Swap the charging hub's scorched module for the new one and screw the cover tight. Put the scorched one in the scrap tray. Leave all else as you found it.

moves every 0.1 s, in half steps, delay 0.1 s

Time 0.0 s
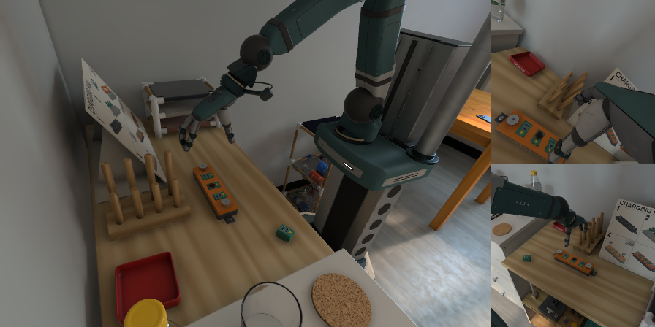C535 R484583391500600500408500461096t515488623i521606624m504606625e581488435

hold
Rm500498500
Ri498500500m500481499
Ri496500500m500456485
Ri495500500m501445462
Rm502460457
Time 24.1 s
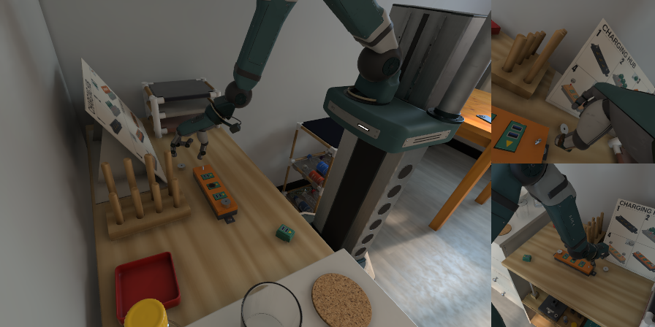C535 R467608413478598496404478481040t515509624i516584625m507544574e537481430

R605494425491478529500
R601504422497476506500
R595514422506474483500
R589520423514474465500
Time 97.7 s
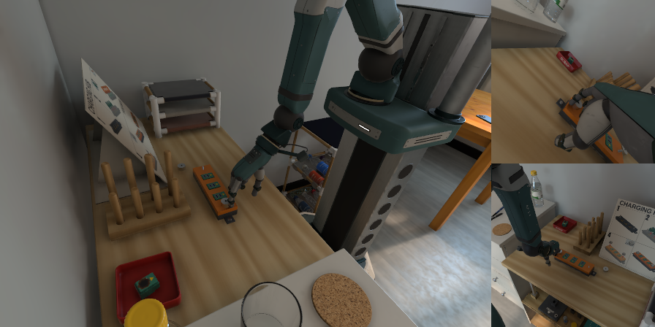C535 R508616379494600497416493446043t515509624i525592626m506543574e547479409

R501498494498500500500i483500498
R482498482498500500500i488499498
R466498478i494501499
R457500485
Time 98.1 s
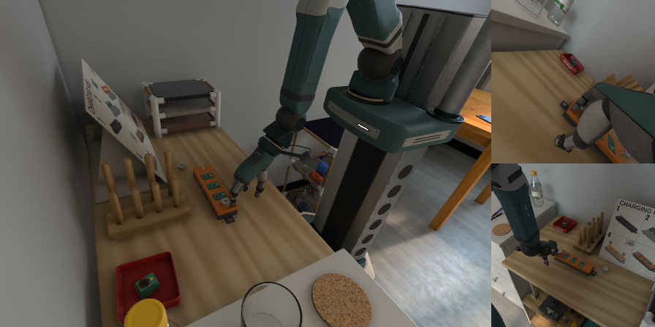C535 R509616377494600496417493444039t515509624i513583625m506543574e548479408

R452502495500506500500i495509499
R461502506i495512499
R472502513i494517499
Ri495511498
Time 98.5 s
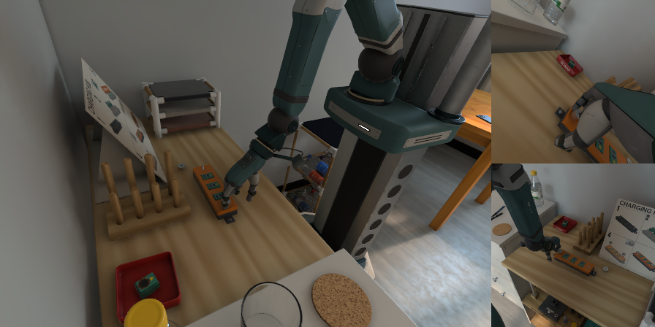C535 R503616374494600496417493445041t515509624i512587625m506543574e547480408

Ri499501499
Ri503494501
Ri503493501
R497498510500502500500i503494501
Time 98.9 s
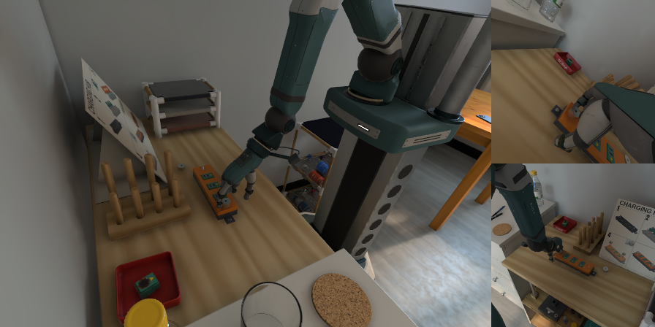C535 R502616375494600496416493446042t515509624i513589625m506543574e546480408

R493498523500506500500
R500500536500508500500i501495500
R514500540500506500500
R531500529i500493500
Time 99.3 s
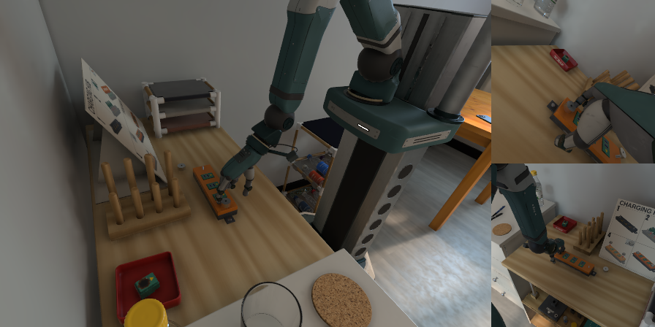C535 R501616380494600496414493449042t515509624i515589625m506543574e545480410

R541500512500498500500i501492500
R537502492500494500500
R525502474500490500500i500499500
R506502466500492500500i500502500
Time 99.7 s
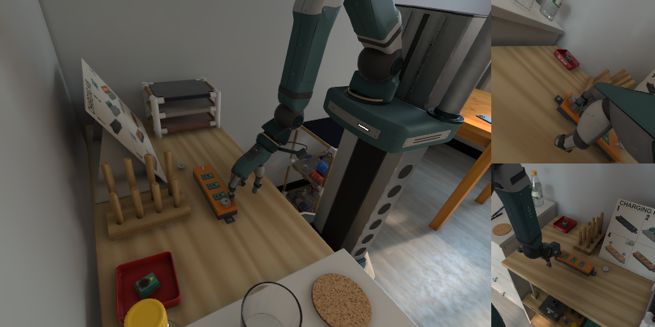C535 R508616381494600496415493447038t515509624i516581625m506543574e547478410

R486500464500494500500i500503500
R473500473i500503500
R461498488500502500500i499505500
R461500508500508500500i498508500
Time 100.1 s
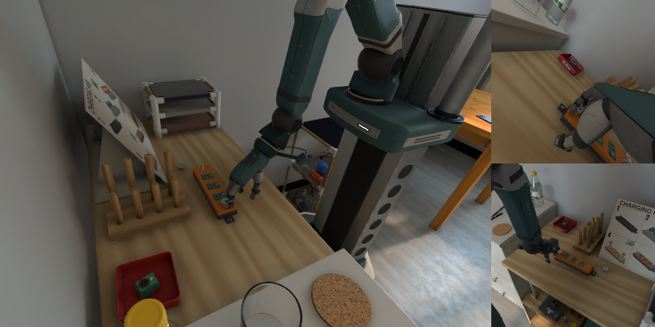C535 R506616375494600496417493444037t515509624i517578625m506543574e547479408

R469500527498510500500i497510500
R485500543500510500500i495508500
R509500547500508500500i496500500
R529498531500504500500i497496500
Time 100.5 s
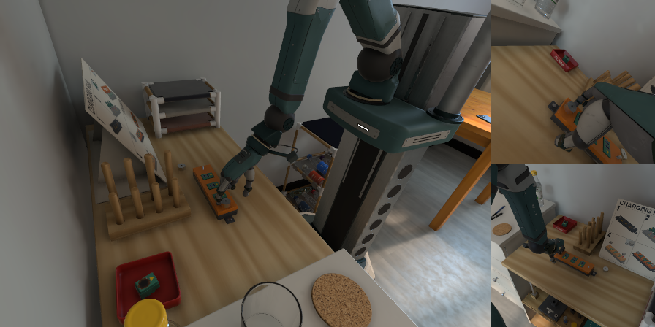C535 R502616380494600496415493448043t515509624i515591625m506543574e545480410

R539500514500498500500i499495500
R535500494500494500500i501495500
R523500476500492500500
R506500466500492500500i502498500
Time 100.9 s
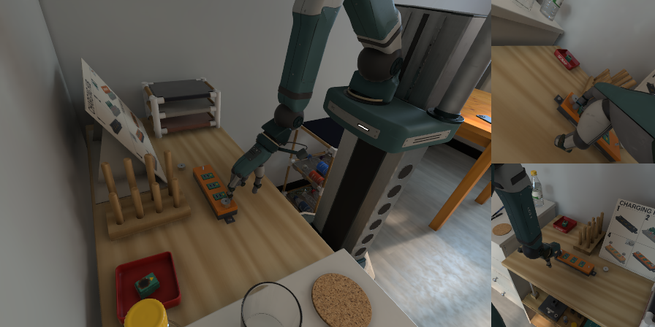C535 R508616382494600496415493447040t515509624i513585625m506543574e547479410

R486502464500494500500
R471502473
R459500486500502500500i501506501
R462500498500504498500i499511501
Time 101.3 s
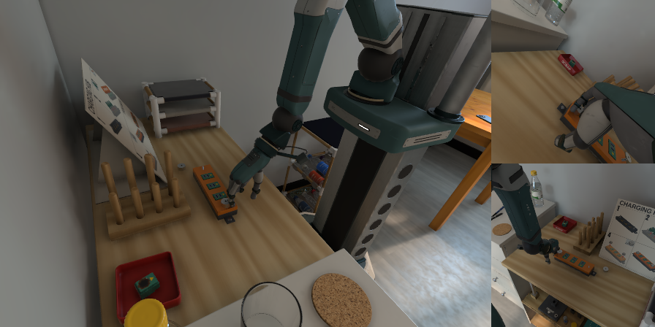C535 R506616375494600496417493444035t515509624i517575625m506543574e547479408

Ri498513501
Ri496513500
R495500508i497505499
R498500504i498500499
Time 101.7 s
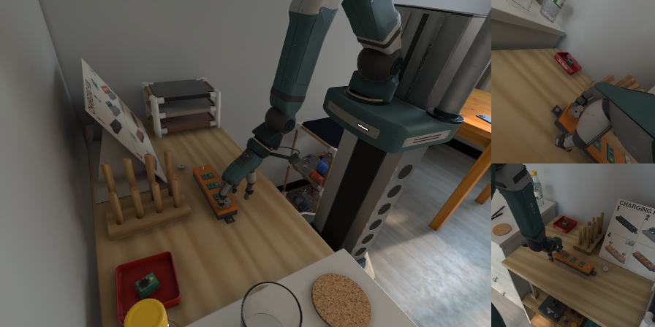C535 R502616375494600496416493446042t515509624i515589626m506543574e546480408

Ri500496500
Ri501495500
hold
Ri500496500
R500500502500500500500i500496500
Ri500495500
